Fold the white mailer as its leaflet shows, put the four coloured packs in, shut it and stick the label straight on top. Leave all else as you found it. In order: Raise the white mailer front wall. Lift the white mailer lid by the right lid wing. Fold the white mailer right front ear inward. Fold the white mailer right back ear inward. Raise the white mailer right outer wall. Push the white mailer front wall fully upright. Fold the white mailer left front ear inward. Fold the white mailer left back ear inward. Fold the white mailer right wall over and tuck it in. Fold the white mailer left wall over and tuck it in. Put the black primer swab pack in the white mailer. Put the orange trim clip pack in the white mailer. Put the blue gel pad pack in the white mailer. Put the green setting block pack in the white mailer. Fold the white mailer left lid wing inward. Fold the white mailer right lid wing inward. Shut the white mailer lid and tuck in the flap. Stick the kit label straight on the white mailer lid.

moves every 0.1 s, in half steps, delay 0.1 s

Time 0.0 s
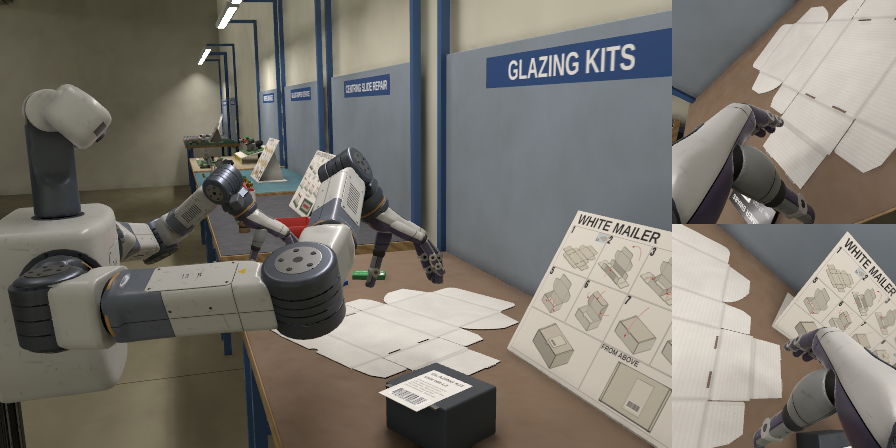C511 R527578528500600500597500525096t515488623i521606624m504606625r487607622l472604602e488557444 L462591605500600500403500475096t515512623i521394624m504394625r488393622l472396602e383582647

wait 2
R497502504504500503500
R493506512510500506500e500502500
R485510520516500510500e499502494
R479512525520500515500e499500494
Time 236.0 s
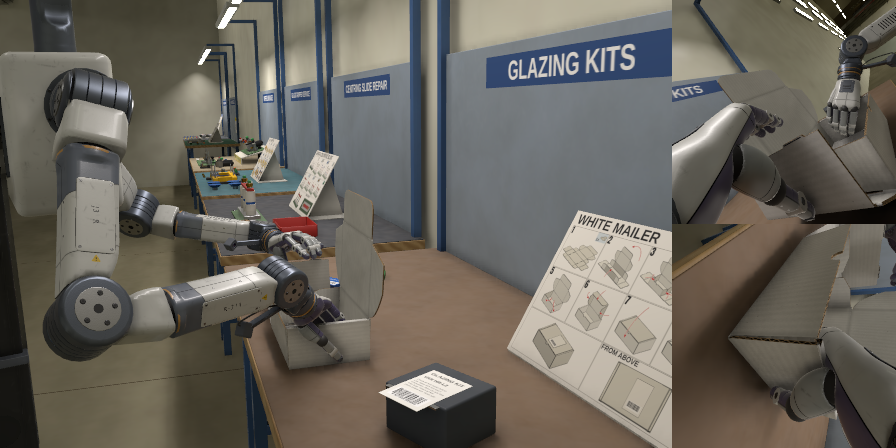C511 R496615534560580504483508598005t515536623i520555624m504556624r488556622l473556609e415568454 L476595604542564435465577553096t516509624i521394624m504394626r487393622l472395602e372565649

L497552521t499503499
L500528509500500500500t498504499
hold
L502502499500500500500
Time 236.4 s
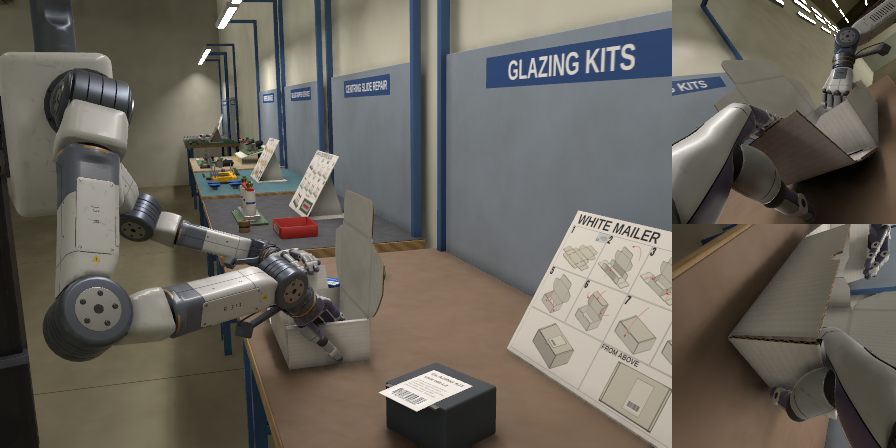C511 R496615534560580504483508598005t515536623i520555624m504556624r488556622l473556609e415568454 L475605610543562434466579551096t516511623i521394624m504394626r487393622l472395602e375567646

hold
L505498491
L509494476
L512490459
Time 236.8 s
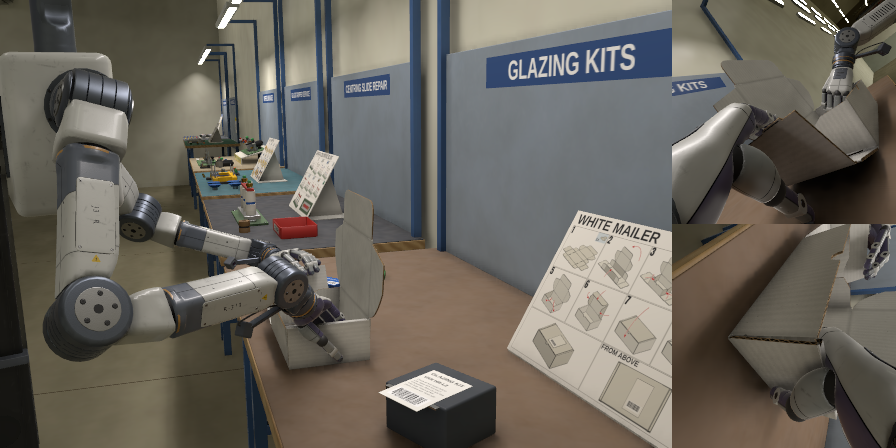C511 R496615534560580504483508598005t515536623i520555624m504556624r488556622l473556609e415568454 L475604609543562434466579551096t515513623i521394624m504394626r487393622l472395602e375567646

L512488455
L510484460497500499500
L508476470494500496500
L507468477490500494500e496504497
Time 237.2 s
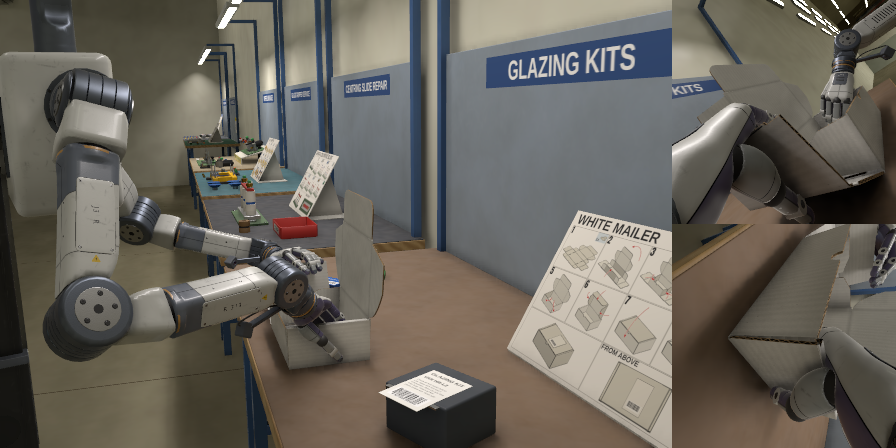C511 R496615534560580504483508598005t515536623i520555624m504556624r488556622l473556609e415568454 L477601600543561433467579551096t514513623i521394624m504394626r487393622l472395602e375568644

L505462478488500493500e496504495
L505464478487500491500t501498501e497508488
L506468471485500492500e500510480
L506476466487500491500
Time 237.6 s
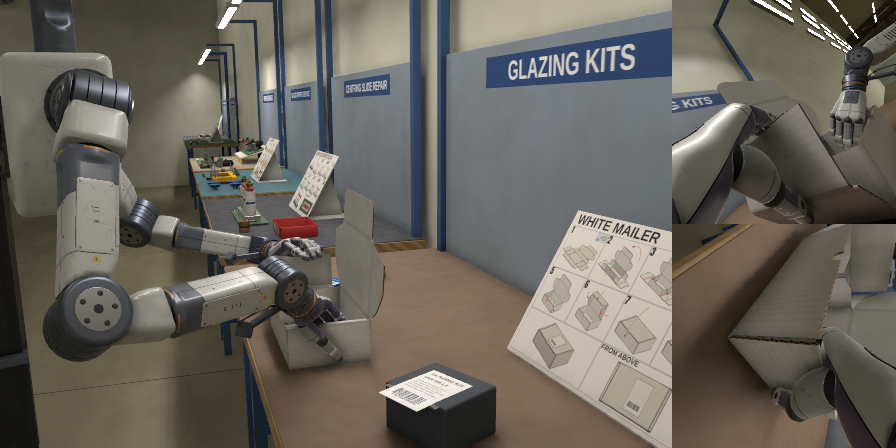C511 R496615534560580504483508598005t515536623i520555624m504556624r488556622l473556609e415568454 L478593595547552428471585544096t514514622i521394624m504394626r487393622l472395602e374569642

L508484465488500493500t502497501
L506494471493500494500t501495502i500502501m500501500r500506500l500504502
L503504483502502499500t501490503i500504501m500502500
L500508496507502501500
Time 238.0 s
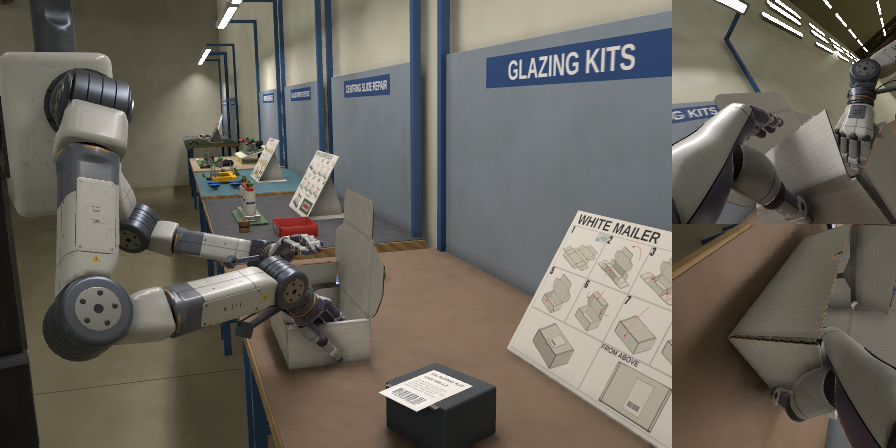C511 R496615534560580504483508598005t515536623i520555624m504556624r488556622l473556609e415568454 L479590588549545425476589538096t514513623i521395624m504394626r487396622l472398603e375572637

L500510500510502502500t501491502i500504501m500503500r500503500l500502501
L499510498512502501500t501492502i500504501m500504500r500504500l500503502
L500508500512504501500t501493502m500504500r500504500
L498508501511504504500t501494502i500503501m500504500r500503500l500503502
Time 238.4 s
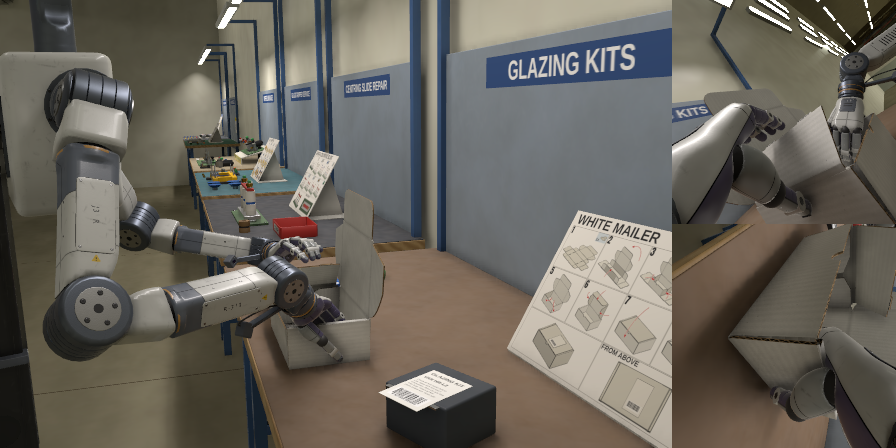C511 R496615534560580504483508598005t515536623i520555624m504556624r488556622l473556609e415568454 L478592588547551428476586546091t514505625i521401626m504398625r487402622l472401605e375571639

L499510498511502504500t501495501r500502500
L500510496513504505500
L502510495519508508500i500502500
L504508494525510510500t501498500
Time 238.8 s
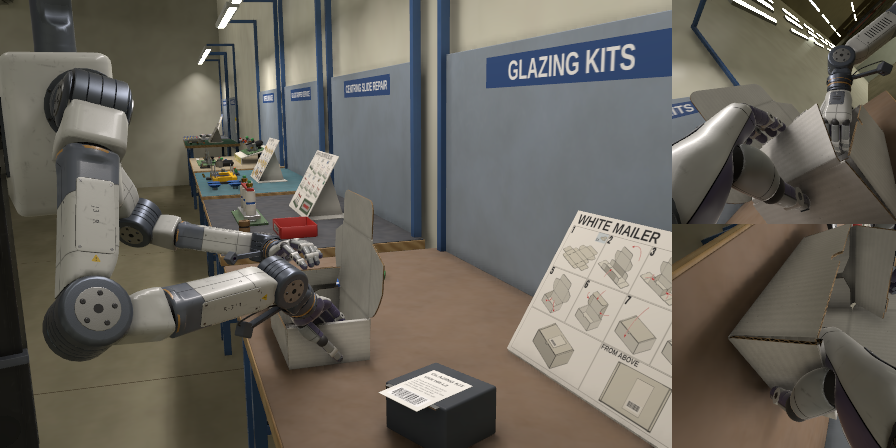C511 R496615534560580504483508598005t515536623i520555624m504556624r488556622l473556609e415568454 L478594588543560432475580554084t514500626i521402626m504401625r487404622l472404606e375569642

L507508492529510510500r500501500e526466536
L509508491531510510500i500501500m500501500l501501500
L508508494535510508500t501499500i500502500r500501500
L508508494535510503500t501498500m500502500r500501500
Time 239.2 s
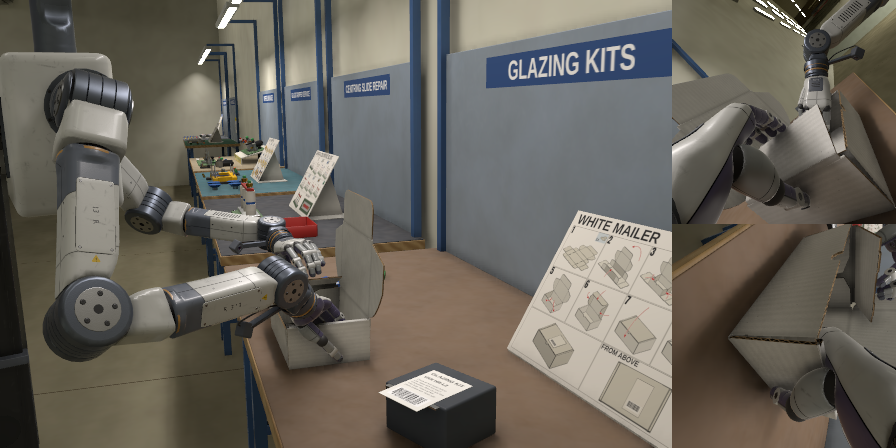C511 R496615534560580504483508598005t515536623i520555624m504556624r488556622l473556609e415569454 L479596586533576444474564572082t515499626i520403626m504401625r488405622l472404607e381563648

L508510494538508500500t501496500i500503500m500502500r500501500l500500501
L508514494538506500500t500495500i500503500m500502500r500502500l500501501
L510516493537504498500t500494500i501504500m500503500r500502500l500502501
L509514496530502497500t500494500i500505501m500503500r500502500l500502501
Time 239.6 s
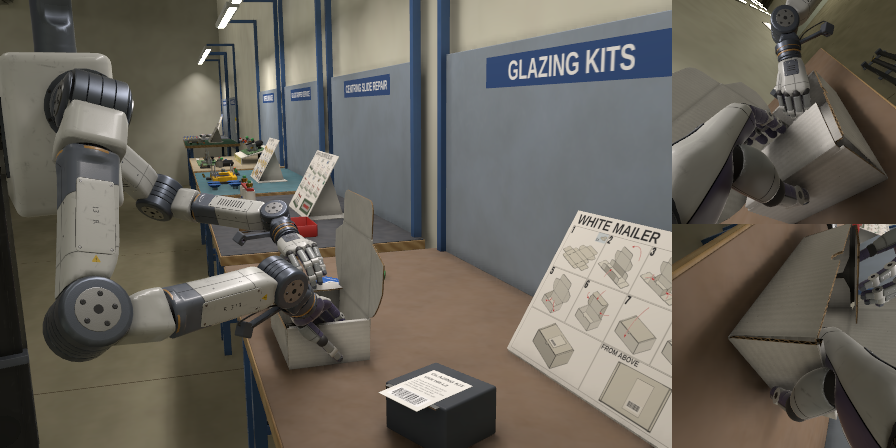C511 R496615534560580504483508598005t515536623i520555624m504556624r488556622l473556609e415569454 L480599586530589465478542588075t515495626i520406626m504404625r488406622l473405607e387556653

L505508497517500499500t500493500i500506501m500504500r500503500l500502501
Lt500492500i500507501m500504500r500503500l500502501
Lt500491499i500507500m500504500r500503500l500502501
Lt500491499i500507500m500504500r500502500l500502501
